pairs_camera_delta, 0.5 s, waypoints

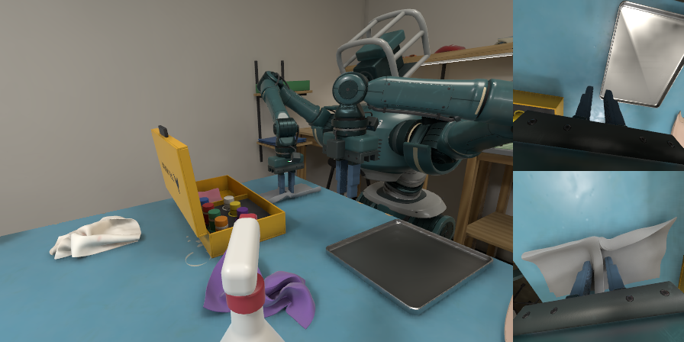R 101 66 889, 5 96 28, -88 18 -43, 24. L 196 40 577, 6 96 29, 42 24 -87, 20. Base. Camera 338, -6 -96 -29

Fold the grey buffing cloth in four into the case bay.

R: position x=+0 y=+1 z=+1 rotation rx=+0.5 ry=+0.0 rz=-0.1 grip=-7 | L: position x=+0 y=+0 z=+0 rotation rx=+0.0 ry=+0.0 rz=-0.1
